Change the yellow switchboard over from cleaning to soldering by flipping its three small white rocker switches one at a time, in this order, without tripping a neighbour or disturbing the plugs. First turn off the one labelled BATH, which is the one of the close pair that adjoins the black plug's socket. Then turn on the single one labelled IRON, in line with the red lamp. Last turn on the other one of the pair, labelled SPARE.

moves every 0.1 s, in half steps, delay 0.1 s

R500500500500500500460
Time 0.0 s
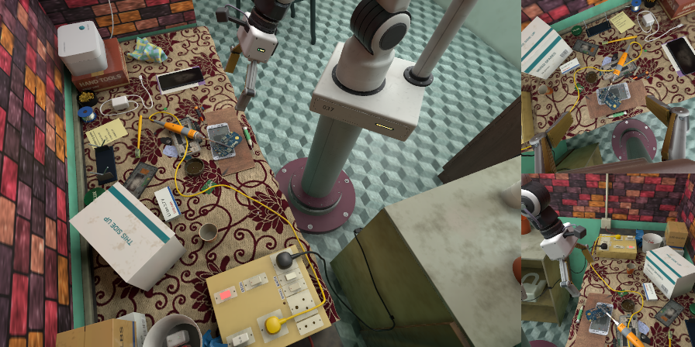C559 R484631391460590485476506597144

R506502485500498497460
R516506462501496494460
R531510433502492493500
R541512410502488493460
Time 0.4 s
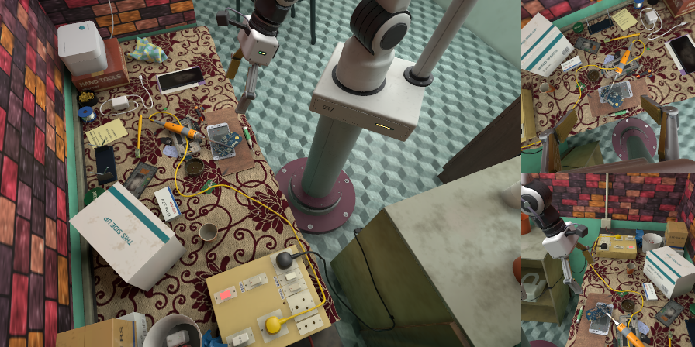C559 R485632387462591485475506597117

R550512392504486492460
R555510386504486492460
R557508382505486493460
R558508383505486496460
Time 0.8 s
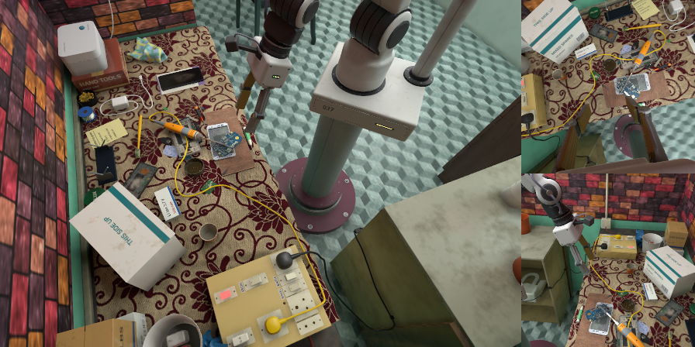C559 R496633367467593485467503594059

R557508382504486499460
R558508383506488501460
R560508382504490505480
R561508384503490508500
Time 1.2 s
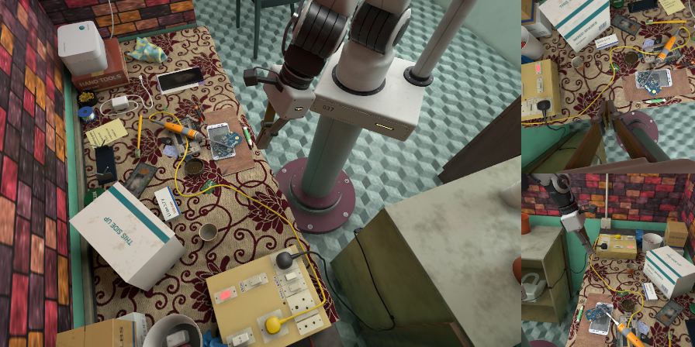C559 R506635346467593487460499592000

R560508385500492510500
R558508386499494511500
R558508386497496512500
R561510386495498514500
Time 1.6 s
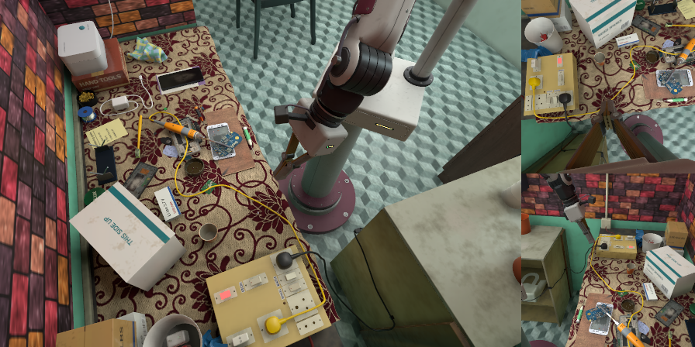C559 R515636328462591486457496590000

R559512388492498516500
R559514388490500516500
R555516388488502517500
R553522393485504517500
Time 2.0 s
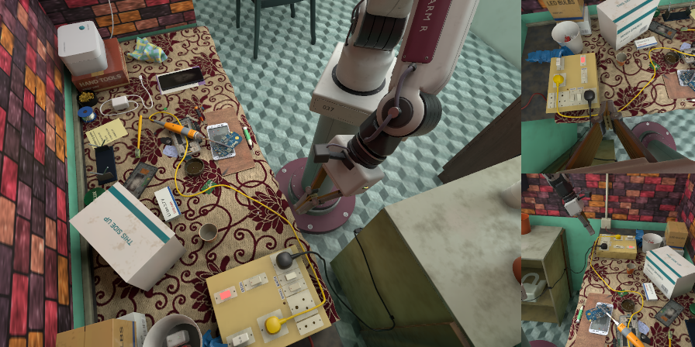C559 R527638306452586482458495590000

R546526403485504517500
R538532415485504514500
R527536431489504511500
R516540449492504509500
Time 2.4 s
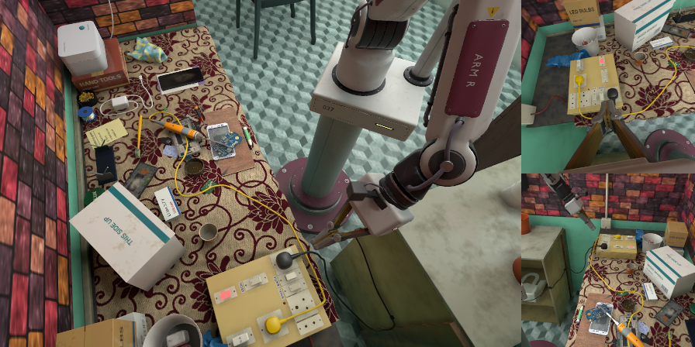C559 R535644290444580477461499592000

R507536467495504507500
R501530482497504505500
R500520490
R500510497
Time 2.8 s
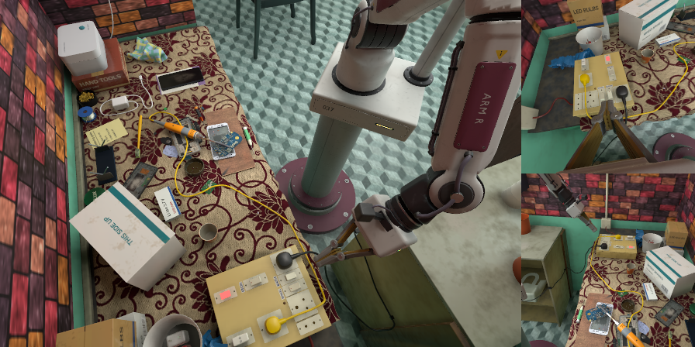C559 R536649285441577477463499593000

hold
hold
R478510492
R455524484
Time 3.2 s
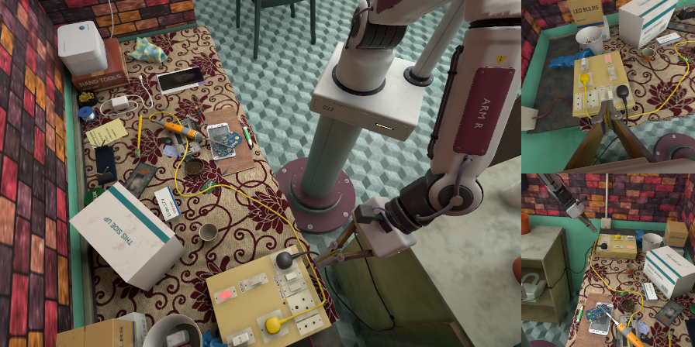C559 R535650285440577477463500593000

R432542477
R425554475497502500500
R433558476
R450558481
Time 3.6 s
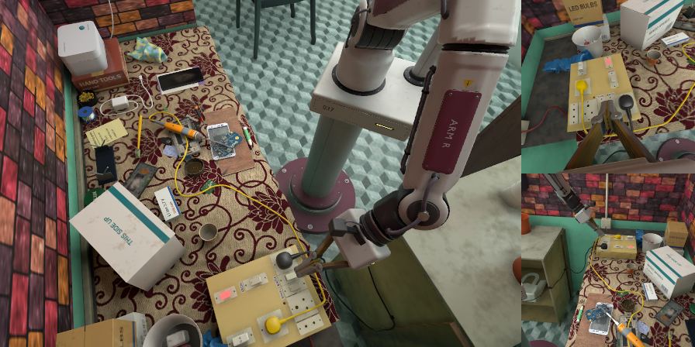C559 R524657281440577477464500593000

R471548489
R486536495
R497528500
R500522500
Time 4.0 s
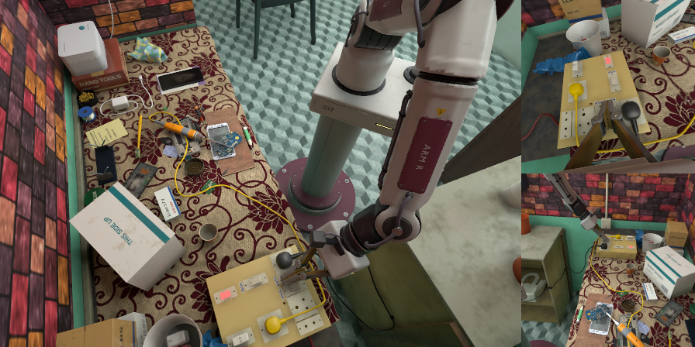C559 R519666279440577476464501593000

R501518502
hold
hold
hold
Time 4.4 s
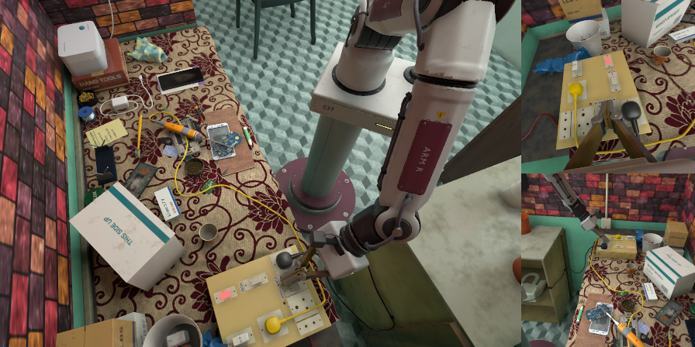C559 R519666279440576476464501593000

R496494501
R486472501
R456460502502498499500
R427466501
R414492501
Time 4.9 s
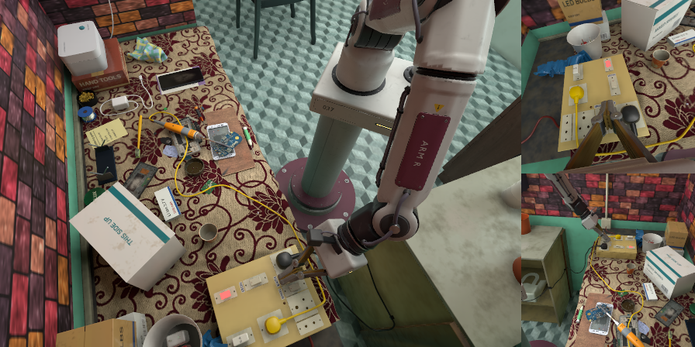C559 R515661279440577476463501593000

R426514499
R452526500
R477528500
R494526499
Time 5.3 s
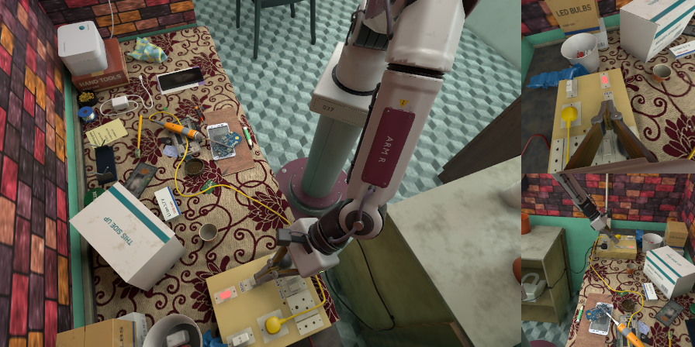C559 R503663279441577476463500593000

R500522500
hold
R500512500
hold
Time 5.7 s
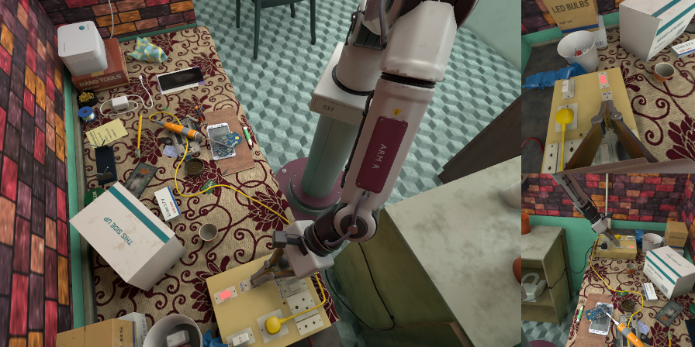C559 R502666279440576476463501593000

hold
R506490498
R518472496
R544462491
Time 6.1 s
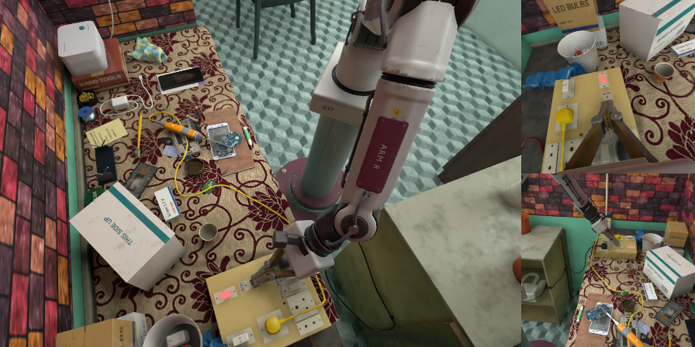C559 R503665279440577476463500593000

R570466489
R590484485
R593498486
R579514487
